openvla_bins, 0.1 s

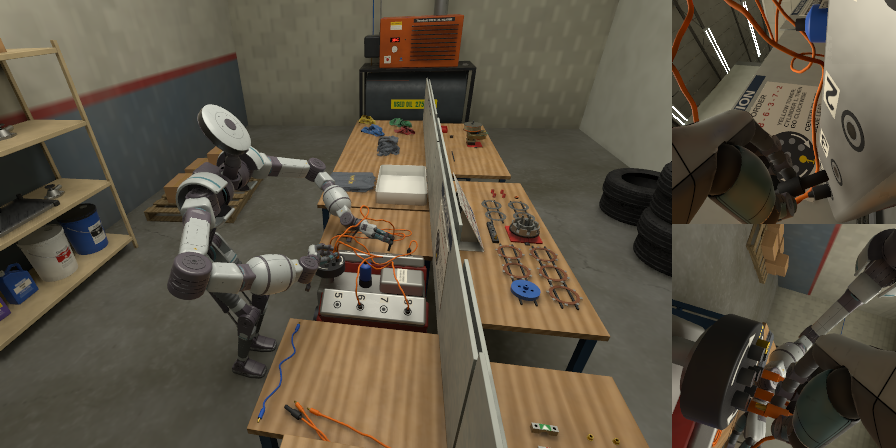R -15 131 1625, 79 -6 61, -56 -47 68, 7, tips 21 43 153, 33 71 155, 9 70 155. L 278 81 1855, 92 38 5, -8 7 99, 12, tips 20 -42 153, 34 -76 155, 8 -73 154. Base. Camera 1148, -4 -85 -52

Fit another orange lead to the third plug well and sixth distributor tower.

128 129 128 129 129 126 0 128 128 128 128 128 128 128 128 128 128 131 128 128 128 128 0 128 128 128 128 128 128 128 128 128 128 128 128
